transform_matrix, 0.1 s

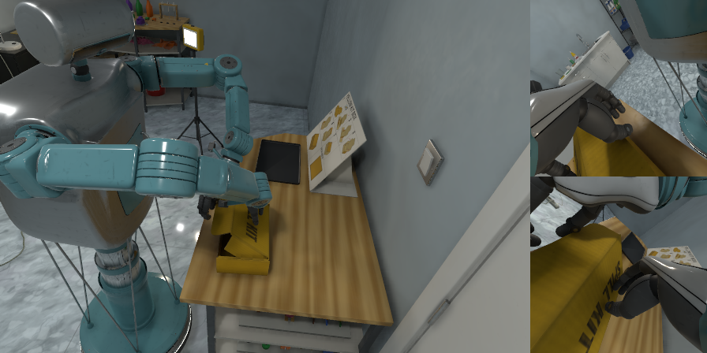R 486 -17 127, 11 0 -99, 1 100 0, 25, tips 15 26 125, 20 66 125, 4 67 125. L 343 -20 135, -9 -7 -99, 33 94 -10, 25, tips 17 -27 124, 22 -67 126, 4 -67 126. Base. Camera 493 -697 818, 1 79 -62, 99 7 9
right matrix: -0.994 0.008 0.107 0.486 0.008 1.000 -0.001 -0.017 -0.107 0.000 -0.994 0.127; gripper: 0.025; thumb: 0.015 0.026 0.125; index: 0.020 0.066 0.125; middle: 0.004 0.067 0.125
left matrix: -0.940 0.331 -0.088 0.343 0.337 0.939 -0.073 -0.020 0.058 -0.098 -0.993 0.135; gripper: 0.025; thumb: 0.017 -0.027 0.124; index: 0.022 -0.067 0.126; middle: 0.004 -0.067 0.126
base: 0.000 0.000 0.000

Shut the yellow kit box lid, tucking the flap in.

right matrix: -0.995 0.004 0.102 0.484 0.004 1.000 -0.001 -0.016 -0.102 -0.001 -0.995 0.126; gripper: 0.026; thumb: 0.015 0.027 0.125; index: 0.021 0.068 0.125
left matrix: -0.940 0.332 -0.085 0.355 0.338 0.938 -0.072 -0.019 0.056 -0.096 -0.994 0.117; gripper: 0.026; thumb: 0.015 -0.026 0.125
